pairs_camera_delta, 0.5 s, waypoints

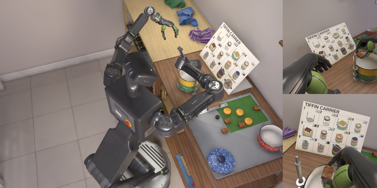R 346 -181 1772, 5 19 98, 98 -21 -1, 20, tips 15 22 124, 16 71 125, 6 44 64, -10 41 58, -21 41 52. L 197 -391 1814, 22 86 45, -97 18 14, 60, tips 15 -9 125, 21 -85 125, 4 -84 125, -12 -85 122, -27 -87 109. Base. Camera 2286, -4 -60 -80

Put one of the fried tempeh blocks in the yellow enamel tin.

R: position x=-12 y=+7 z=+6 rotation rx=+0.0 ry=-1.7 rz=-1.8 grip=-16 thumb thumb_x=+1 thumb_y=+7 thumb_z=-1 index index_x=+1 index_y=-6 index_z=-1 middle middle_x=+0 middle_y=+0 middle_z=+0 ring ring_x=+0 ring_y=+0 ring_z=+0 little little_x=+0 little_y=+0 little_z=+0 | L: position x=+0 y=+0 z=+0 thumb thumb_x=+0 thumb_y=+0 thumb_z=+0 index index_x=+0 index_y=+0 index_z=+0 middle middle_x=+0 middle_y=+0 middle_z=+0 ring ring_x=+0 ring_y=+0 ring_z=+0 little little_x=+0 little_y=+0 little_z=+0 | base forward=+0 left=+0 turn_left=+0.0
